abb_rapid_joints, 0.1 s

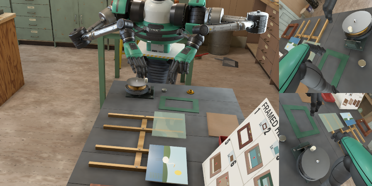R joints 66 36 -57 123 55 -83 30, 439 -6 117, -2 -2 -100, 73 68 -2, 96, tips 15 -36 106, 21 130 107, 4 130 109, -13 131 104, -31 125 83. L joints 117 83 -109 138 73 -55 32, 414 193 116, -1 0 -100, -87 49 1, 96, tips 15 12 123, 24 -106 124, 6 -106 126, -10 -40 66, -22 -39 59. Torso joints 218. Base. Camera 1649 354 644, -86 -24 -45, -28 96 3
T_ROB_R: MoveAbsJ [66.4,36.1,-57.2,123.0,54.9,-82.7,30.1], vmax, fine, tool0;
T_ROB_R: g_MoveTo 96.0;
T_ROB_R: Set_thumb [14.7,-36.5,105.6];
T_ROB_R: Set_index [21.0,129.8,106.9];
T_ROB_R: Set_middle [3.8,130.3,108.5];
T_ROB_R: Set_ring [-12.7,130.7,104.4];
T_ROB_R: Set_little [-30.7,125.1,83.3];
T_ROB_L: MoveAbsJ [117.2,82.9,-109.2,138.0,72.7,-55.1,31.8], vmax, fine, tool0;
T_ROB_L: g_MoveTo 96.0;
T_ROB_L: Set_thumb [15.2,12.2,123.0];
T_ROB_L: Set_index [23.7,-105.9,124.1];
T_ROB_L: Set_middle [6.0,-106.4,125.8];
T_ROB_L: Set_ring [-9.8,-40.4,65.9];
T_ROB_L: Set_little [-21.6,-39.3,59.4];
Set_torso [217.9];
Set_base [0.0,0.0,0.0];

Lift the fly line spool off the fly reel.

T_ROB_R: MoveAbsJ [65.4,36.6,-57.7,123.5,54.0,-82.0,30.2], vmax, fine, tool0;
T_ROB_R: Set_thumb [14.7,-31.5,110.6];
T_ROB_R: Set_index [21.0,124.8,110.9];
T_ROB_R: Set_middle [3.8,125.3,112.5];
T_ROB_R: Set_ring [-12.7,125.7,108.4];
T_ROB_R: Set_little [-29.7,121.1,88.3];
T_ROB_L: Set_thumb [15.2,7.2,124.0];
T_ROB_L: Set_index [23.7,-96.9,125.1];
T_ROB_L: Set_middle [6.0,-101.4,124.8];
T_ROB_L: Set_ring [-9.8,-40.5,65.6];
T_ROB_L: Set_little [-21.4,-39.3,59.1];
